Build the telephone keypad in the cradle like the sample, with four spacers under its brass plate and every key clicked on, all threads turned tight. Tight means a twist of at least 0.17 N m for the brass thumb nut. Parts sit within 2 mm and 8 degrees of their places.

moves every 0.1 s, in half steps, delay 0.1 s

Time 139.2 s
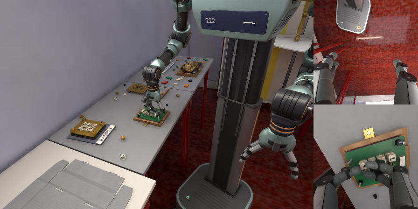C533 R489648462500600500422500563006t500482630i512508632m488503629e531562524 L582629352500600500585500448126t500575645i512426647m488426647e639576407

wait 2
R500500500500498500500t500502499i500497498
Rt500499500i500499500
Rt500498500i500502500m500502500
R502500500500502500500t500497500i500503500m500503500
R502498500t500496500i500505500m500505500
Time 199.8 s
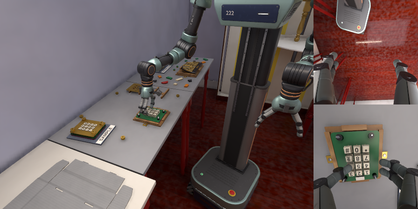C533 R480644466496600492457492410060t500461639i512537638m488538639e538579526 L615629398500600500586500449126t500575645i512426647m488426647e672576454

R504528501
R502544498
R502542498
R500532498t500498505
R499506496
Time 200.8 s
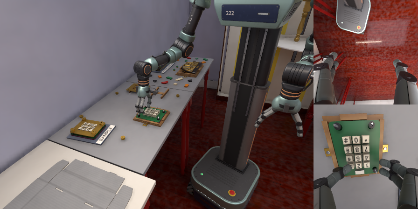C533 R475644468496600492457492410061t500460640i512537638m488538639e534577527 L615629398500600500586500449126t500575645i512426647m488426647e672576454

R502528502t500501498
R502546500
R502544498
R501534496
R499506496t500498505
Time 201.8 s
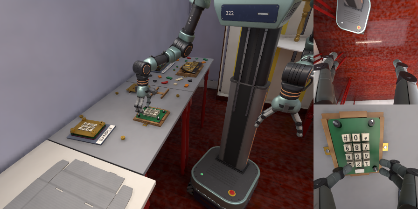C533 R475644468497600492457492410061t500460639i512537638m488538639e534577527 L615629398500600500586500449126t500575645i512426647m488426647e672576453

hold
hold
R498502500
R498502500
hold
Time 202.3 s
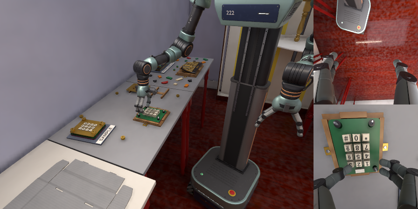C533 R475644468496600492457491410060t500461637i512537638m488538639e534577528 L615629398500600500586500448126t500575645i512426647m488426647e672576454

hold
hold
R494498482
R485498466
R488502473
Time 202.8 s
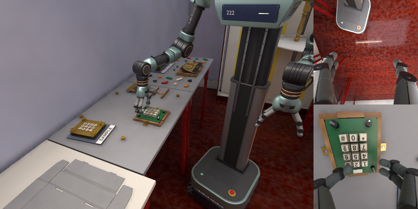C533 R473644465496600492457491410060t500461637i512537638m488538639e534577526 L615629398500600500586500448126t500575645i512426647m488426647e672576454

R498512491
R502528502
R503544503
R503542503
R502534500t500497505
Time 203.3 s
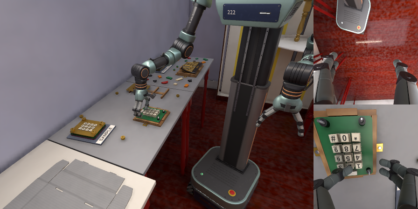C533 R473647464496600494458493410057t500464633i512538638m488538639e532577519 L617629399500600500586500448126t500575645i512426647m488426647e672576454

R500506498t500495507
R503482495t500494508
R519482490t500494506
R536490488
R533496491t500500499
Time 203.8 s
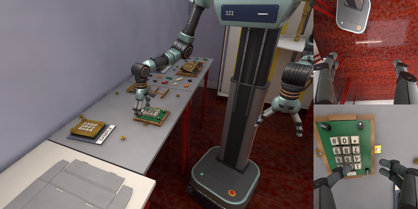C533 R474644461497600493458492410062t500459640i512538638m488538639e533578521 L615629398500600500586500449126t500575645i512426647m488426647e672576453

R517508498t500502498
R511530498t500502497
R509546496
R510544494
R510534494
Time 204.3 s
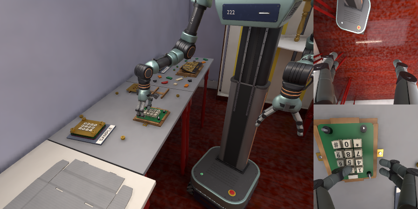C533 R476646462495600495458493409059t500462633i512538638m488538639e535578519 L616629399500600500586500448126t500575645i512426647m488426647e672576454

R508508492t500498505
R510484490t500498506
R528482484t500498505
R544488479
R538496484t500501501
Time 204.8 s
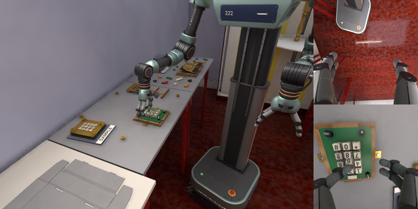C533 R477644460496600494459492409062t500459639i512538638m488538639e537579520 L614629398501600500586499448126t500575645i512426647m488426647e672576454

R531516491t500501501
R509536498
R498548502t500500499
R500548502
R498538500
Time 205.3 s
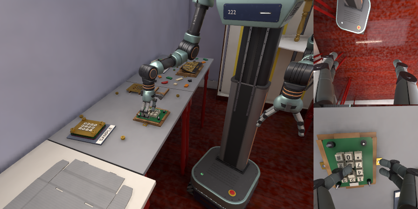C533 R482646459496600494458493410058t500462634i512538638m488538639e540579518 L617629398500600500586500448126t500575645i512426647m488426647e672576454

R497508495t500497505
R499484494t500497507
R515482489t500497505
R532488485
R529498490t500501499
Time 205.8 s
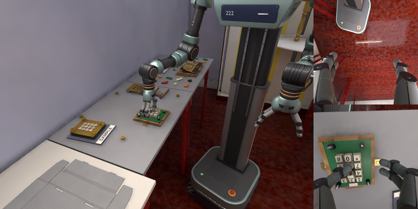C533 R484644457497600493458492410061t500460639i512538638m488538639e541580518 L615629398500600500586500449126t500575645i512426647m488426647e672576454

R515508497t500501498
R504528501
R500546502
R500544502
R498534500
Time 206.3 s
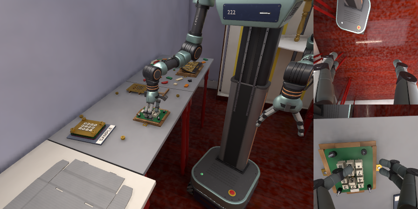C533 R487647457496600494458493410056t500465632i512538638m488538639e544580516 L617629399500600500586500448126t500575645i512426647m488426647e672576454

R497506497t500494507
R497480497t500493508
R498480500t500493506
R500488502t500497502
Rt500501499
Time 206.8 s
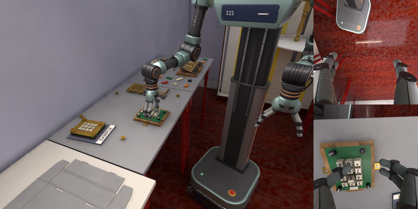C533 R486644456497600493457492410063t500458640i512538638m488538639e544581517 L615629398500600500586500449126t500575645i512426647m488426647e672576454

Rt500503498
hold
hold
R490500481
R485500466
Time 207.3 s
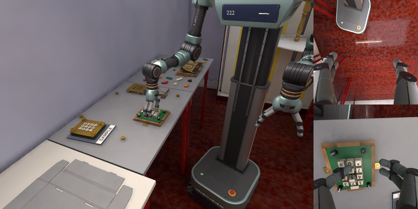C533 R486644456496600492457491410060t500461638i512538638m488538639e544581518 L615629398500600500586500448126t500575645i512426647m488426647e672576454

R489502475
R498510491
R502528500
R503544505
R503544505
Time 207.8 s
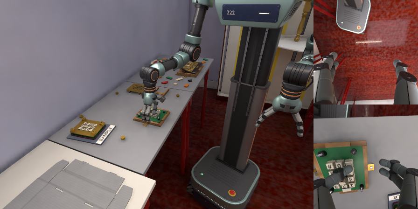C533 R484646452496600493458492410057t500464634i512538638m488538639e541580511 L616629398500600500586500448126t500575645i512426647m488426647e672576454

R502534500t500496505
R500506498t500493506
R498482500t500492507
R484482509t500492506
R471488518t500496503
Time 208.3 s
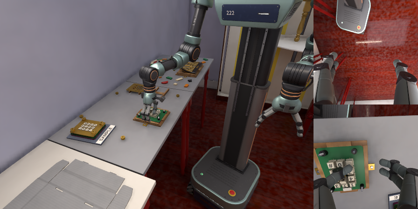C533 R483645452497600493458493410061t500460638i512538638m488538639e542580512 L615629398500600500586500449126t500575645i512426647m488426647e672576454

R480496516t500501500
R492510510t500502498
R498530502t500503498
R498548500t500502499
R498548502
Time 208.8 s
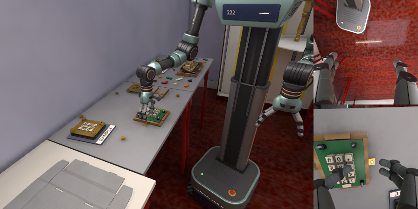C533 R480646454496600493457492410061t500460636i512538638m488538639e538579513 L616629398500600500586500448126t500575645i512426647m488426647e672576454

R496536499
R495510497t500500505
R492484498t500500506
R478482507t500500505
R470490516t500500502
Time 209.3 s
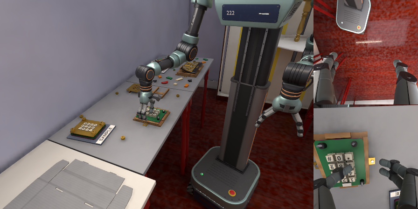C533 R477644454497600493457493410060t500461639i512538638m488538639e536579514 L615629398500600500586500449126t500575645i512426647m488426647e672576454

R480498514t500500499
R496508507
R502528500t500499498
R502546498
R504544501
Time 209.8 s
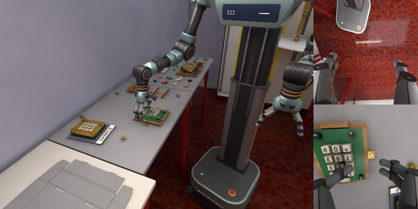C533 R475646456496600493458492410057t500464634i512538638m488538639e534578514 L616629398500600500586500448126t500575645i512426647m488426647e672576454

R502534500t500495505
R500506498t500493507
R498482500t500492508
R484482509t500493506
R470490516
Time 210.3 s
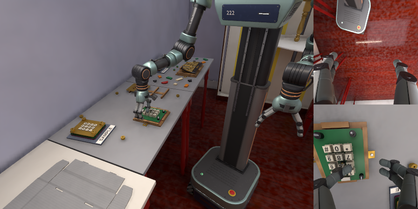C533 R474645456497600493458493410062t500459638i512538638m488538639e534578514 L615629398500600500586500449126t500575645i512426647m488426647e672576454

R480498514t500501500
R496508507t500503498
R502530502t500503498
R502548500t500502499
R500546498t500501501
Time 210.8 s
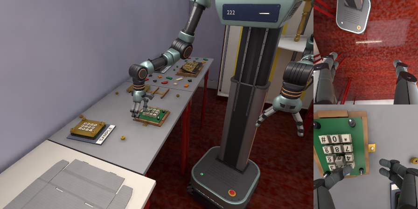C533 R470646459496600494457493410060t500461634i512538638m488538639e530576515 L616629398500600500586500448126t500575645i512426647m488426647e672576454

R500536498
R499508496t500499505
R497482493t500498507
R499482496
Rt500500502
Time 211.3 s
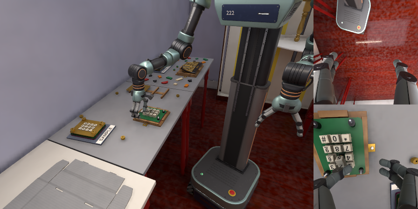C533 R470645458497600493457493410060t500461638i512538638m488538639e530577515 L615629398500600500586500449126t500575645i512426647m488426647e672576454

R506492501t500500499
hold
hold
Rt500500499
R503496503
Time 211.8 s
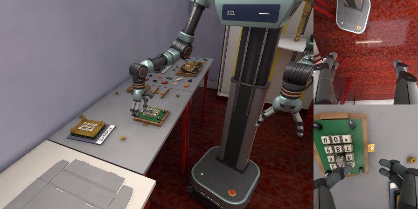C533 R470644458496600492457491410060t500461638i512538638m488538639e531577516 L616629398500600500586500448126t500575645i512426647m488426647e672576454

R513486505
R530480513
R552482522
R566488527505500497500
R564494527514500493500
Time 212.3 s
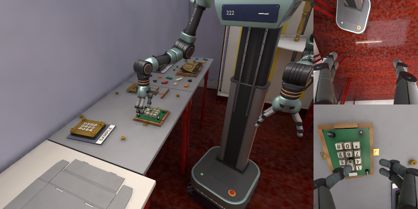C533 R478640462496600493457492410060t500461638i512538638m488538639e535578522 L615629398500600500586500448126t500575645i512426647m488426647e672576454

R551498520514500493500
R538500513
R523500509502500498500
hold
R503498503
